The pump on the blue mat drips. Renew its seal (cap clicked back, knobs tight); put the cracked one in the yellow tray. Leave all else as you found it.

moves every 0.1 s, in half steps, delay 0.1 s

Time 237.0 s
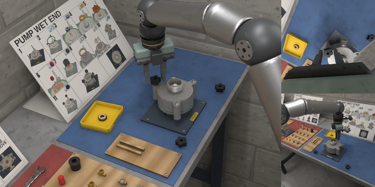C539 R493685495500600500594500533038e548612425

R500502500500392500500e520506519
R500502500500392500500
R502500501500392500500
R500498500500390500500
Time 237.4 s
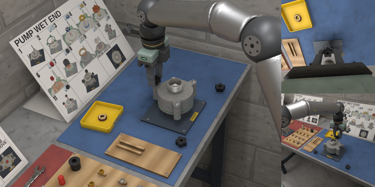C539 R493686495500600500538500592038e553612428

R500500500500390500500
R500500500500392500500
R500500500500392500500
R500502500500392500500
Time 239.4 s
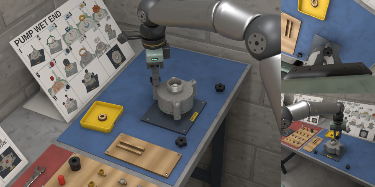C539 R493685495500600500507500600029e554613430

R498500504500602500500
R498500504500602500500
R498500504500600500500
R499500506500602500500
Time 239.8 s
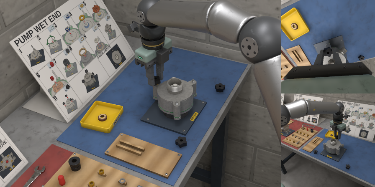C539 R493685494500600500575500567029e550612427

R499500506500602500500
R499500506500602500500
R499500506501602498500e489502495
R501500507501602498500
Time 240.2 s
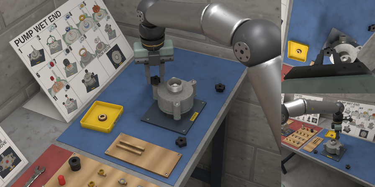C539 R493686494500600499600500495029e547612424

R502500505501602498500
R502500505501602498500
R502500505501602498500
R502500505501602498500
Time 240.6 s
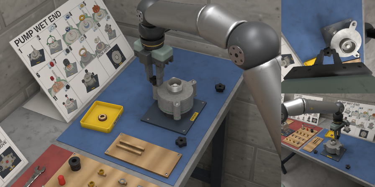C539 R493686495499600499568500426029e544612422

R504500504501602498500
R504500504501602498500
R504500504499602497500
R503500504499602497500
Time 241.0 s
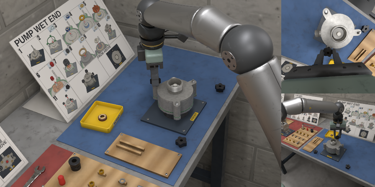C539 R492686495499600500496500400029e540612419

R504500502498602499500
R504500502500602500500
R504500502500578500500
R504500502498538499500
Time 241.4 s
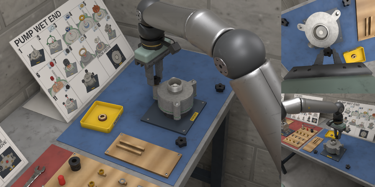C539 R493686495500600500429500430029e536613417

hold
hold
R502500501500500500510
R502500501500500500509
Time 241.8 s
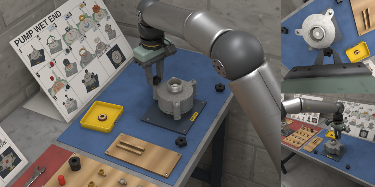C539 R493686495500600500422500437031e535613416

R500500500498490499500
R500500500498452499500
R502500501500412500500
R503500499500396500500e525494513
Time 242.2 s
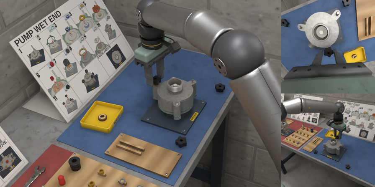C539 R493686495500600500441500419038e536613417

R501500498500392500500
R500500500500392500500
R498500499500392500500
R499500502500392500500
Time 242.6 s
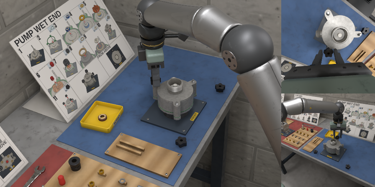C539 R493686495500600500520500402038e541612420

R500500500499392502500
R500500500499390502500
R500500500500392500500
R500500500500392500500
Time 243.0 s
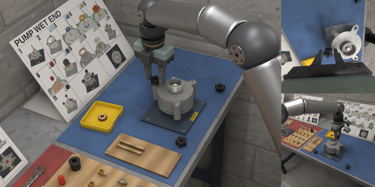C539 R493686495500600500586500449038e544612422

R500500500500392500500
R500500500500392500500
R500500500500392500500
R502500501500392500500e521502517
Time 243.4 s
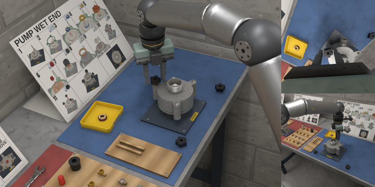C539 R493686495500600500595500530038e548612425

R500500500500392500500
R500502500500392500500
R498502499500392500500
R500500500500392500500
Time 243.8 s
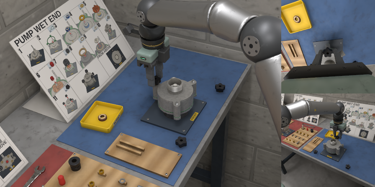C539 R493686495500600500542500591038e552612428

R500498500500390500500
R500500500500392500500
R500500500500392500500
R500500500500392500500e522508518
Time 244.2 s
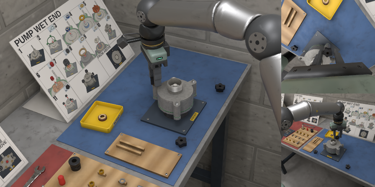C539 R493686495500600500461500592038e555613431

R500500500500400500500
R502500501500438500500
R500500500500478500500
hold
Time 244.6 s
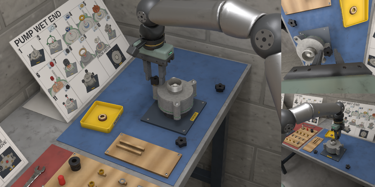C539 R493685495500600500416500554038e558615434

R500502500500502500463
hold
hold
hold
R498500499500506500500
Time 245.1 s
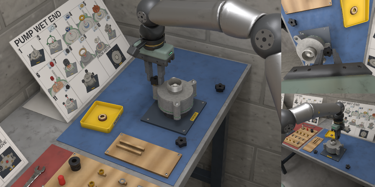C539 R493686495500600500416500554029e558615434

R498500499500542500500
R498500499500582500500
R498500499500598500500
R497500501500600500500
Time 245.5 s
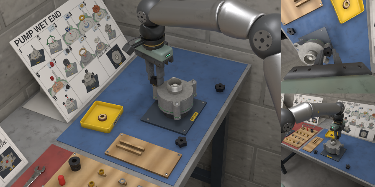C539 R493686495500600500438501578029e557614433

R497500501500600500500
R496500503502602501500
R496500503500602500500
R496500503500602500500
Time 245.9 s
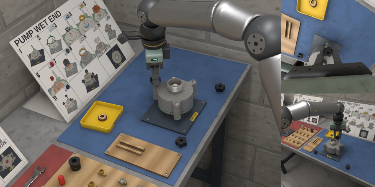C539 R493686495500600500510500600029e553613429

R497500505500602500500
R497500505500600500500
R497500505501600498500e488500494
R497500505501602498500
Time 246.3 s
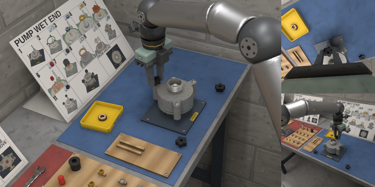C539 R493686494500600499576501565029e550612426

R499500506503602499500
R499500506503602499500
R501500507503602499500
R501500507501602498500
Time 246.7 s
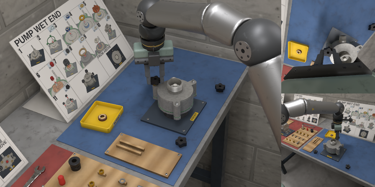C539 R493686494500600499600500493029e547611424

R501500507501602498500
R503500508501602498500
R504500506501602498500
R504500506501602498500
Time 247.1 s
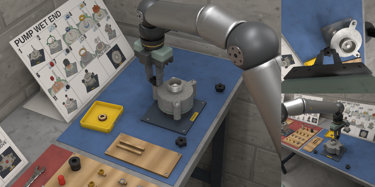C539 R492686494499600499566500425029e543611421

R504500504499600497500
R504500504499602497500
R504500504499602497500e487504495
R505500503499602497500
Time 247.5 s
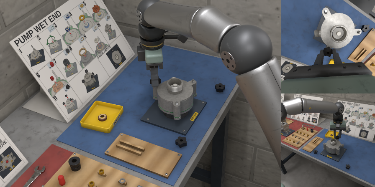C539 R492686495499600500495500400029e539612419

R505500503499602497500
R504500502498594499500
R504500500498558499500
R504500500498520499500
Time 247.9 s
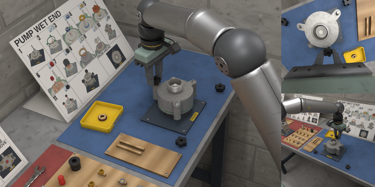C539 R492686495499600501428500430029e536612417

hold
hold
R500500500500500500500
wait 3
R500500500500500500510
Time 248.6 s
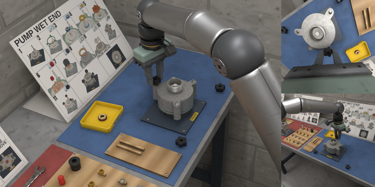C539 R493686495500600501422500437029e536613417

R500500500500500500509
hold
hold
R500500500498482499500
R503500499498440499500
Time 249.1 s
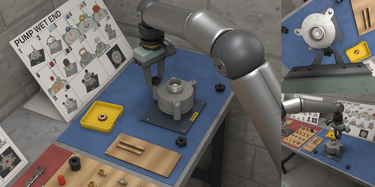C539 R493686495500600501422500437038e536613416

R504500500500406500500
R502498501500394500500
R500500500500392500500
R500500500500390500500
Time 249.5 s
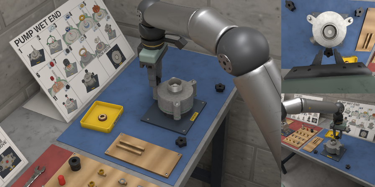C539 R493686495500600500473500404038e539612418

R500500500500390500500
R500500500500392500500
R500500500500392500500
R500500500500392500500
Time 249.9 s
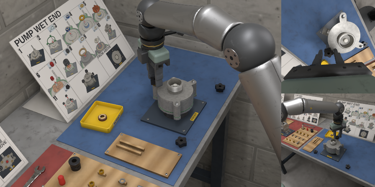C539 R493686495500600500554500416038e542612421

R500500500500392500500
R500500500500392500500
R500500500500392500500e521502517
R500500500498392499500
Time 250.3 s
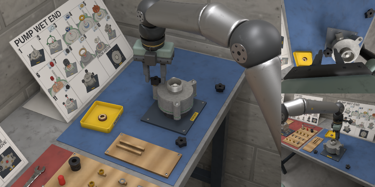C539 R493686495500600500599500484038e546611423

R502500501500392500500
R498502499500392500500
R500500500500390500500
R500500500500392500500
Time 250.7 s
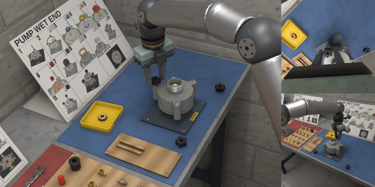C539 R493686495500600500578500562038e550612426

R500500500500392500500
R500500500500392500500
R500500500500392500500
R500500500500392500500e521506517
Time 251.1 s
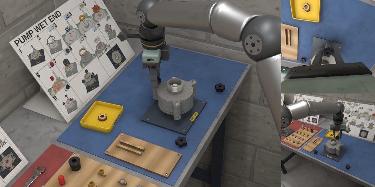C539 R493686495500600500506500600038e553613429

R500500500500392500500
R502500501500392500500
R500500500500408500500
R500500500500452500500
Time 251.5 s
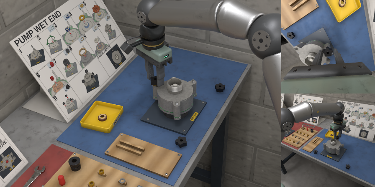C539 R493686495500600500430500571038e557614433

hold
R500500500500498500500
R500500500500500500463
hold
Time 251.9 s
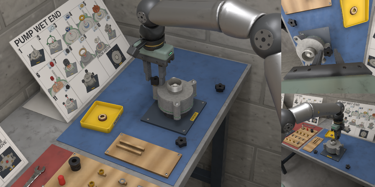C539 R493686495500600500416500554038e558614434

hold
hold
R500500500500518500500
R500500500500558500500
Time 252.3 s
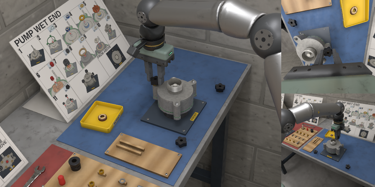C539 R493686495500600500416500555029e558614434

R500502500500592500500
R499502502500604500500
R499502502500606500500
R499502502500606500500
